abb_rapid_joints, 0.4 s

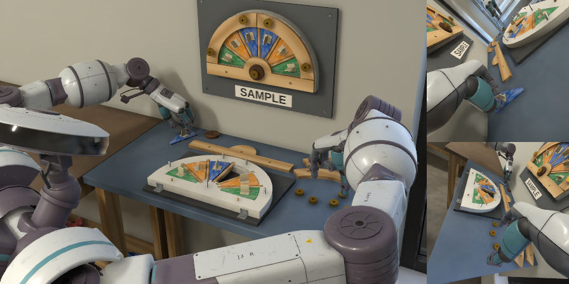R joints 137 36 -94 77 126 -68 -51, 846 -89 950, 0 1 -100, 5 100 1, 60, tips 21 3 154, 21 113 155, 9 54 93. L joints 130 73 -94 78 130 -58 -77, 810 543 871, 29 -3 -96, -41 90 -16, 4, tips 21 -40 153, 24 -76 154, 9 -54 93. Torso joints 265. Camera -110 -924 1755, 51 72 -48, 80 -60 -5
T_ROB_R: MoveAbsJ [137.0,36.4,-94.5,77.1,125.8,-68.1,-51.1], vmax, fine, tool0;
T_ROB_R: g_MoveTo 60.1;
T_ROB_R: Set_thumb [21.1,3.1,153.7];
T_ROB_R: Set_index [21.1,112.8,155.0];
T_ROB_R: Set_middle [8.5,54.4,92.8];
T_ROB_L: MoveAbsJ [130.0,73.4,-94.4,77.6,130.2,-57.7,-77.3], vmax, fine, tool0;
T_ROB_L: g_MoveTo 4.3;
T_ROB_L: Set_thumb [21.5,-40.2,153.2];
T_ROB_L: Set_index [23.9,-75.6,154.4];
T_ROB_L: Set_middle [8.7,-54.3,92.9];
Set_torso [264.7];

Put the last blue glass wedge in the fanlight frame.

T_ROB_R: Set_thumb [21.1,3.2,153.7];
T_ROB_R: Set_index [21.1,113.0,155.0];
T_ROB_R: Set_middle [8.5,54.8,93.0];
T_ROB_L: g_MoveTo 0.0;
T_ROB_L: Set_thumb [21.5,-46.3,153.2];
T_ROB_L: Set_index [23.9,-72.6,154.4];
T_ROB_L: Set_middle [7.9,-54.2,92.6];
